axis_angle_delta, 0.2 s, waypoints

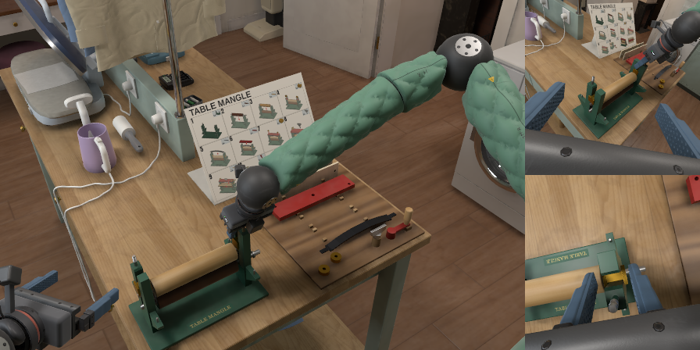R 744 87 187, 42 -2 -91, -5 -100 0, 39. L 630 471 364, 53 -76 -37, -82 -58 0, 110. Base. Camera 1 536 1032, 65 -45 -62, -58 -81 -1

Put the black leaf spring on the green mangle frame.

right position: -0.2 -0.5 5.5; rotation: -0.09 -0.36 0.93 1.4
left position: -0.1 0.0 0.1; rotation: 0.85 -0.52 -0.09 0.1
base: 0.0 0.0 0.0
